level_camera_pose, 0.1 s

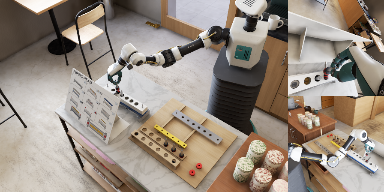R -235 1149 1214, 0 100 0, -97 0 -22, 4, tips 15 36 124, 24 54 125, 6 56 125, -10 43 56, -22 42 51. Base. Camera 2160, -4 73 69, 100 6 0
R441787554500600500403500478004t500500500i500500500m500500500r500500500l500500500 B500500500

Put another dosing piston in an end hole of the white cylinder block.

R434791563500600500402500479000t500510497i499495499m500495498
